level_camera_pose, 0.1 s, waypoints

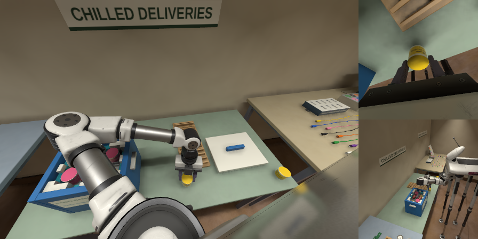R 37 579 210, -3 96 -27, 100 1 -8, 51. Base. Camera 658, 0 70 72, 100 0 0
R509645302497596473600501492051 B500500500

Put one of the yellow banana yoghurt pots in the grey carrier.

R500633304497596473600501492048
